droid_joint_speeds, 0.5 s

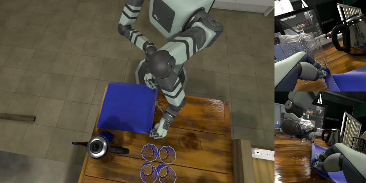R joints 30 10 86 115 -37 46 -117, 309 211 775, 5 78 -63, 92 22 34, 0, tips 13 33 105, 18 42 106, 4 40 106, -10 38 103. L joints 108 4 -35 120 -30 76 36, 488 400 770, 64 -11 -76, -60 -69 -40, 0, tips 12 -32 106, 14 -43 105, 5 -38 53, -8 -36 47. Torso joints 620. Camera 572 418 1548, -20 -30 -93, -81 59 -2

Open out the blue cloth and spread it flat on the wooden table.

[-0.06, -0.18, -0.10, -0.19, 0.03, -0.12, 0.02, 1.00, 0.000, 0.000, 0.000, 0.000, 0.000, 0.000, 0.000, 0.000, 0.000, 0.000, 0.000, 0.000, -0.49, -0.23, -0.53, 0.00, -0.31, 0.25, 0.37, 1.00, 0.000, 0.000, 0.000, 0.000, 0.000, 0.000, 0.000, 0.000, 0.000, 0.000, 0.000, 0.000, 0.004]
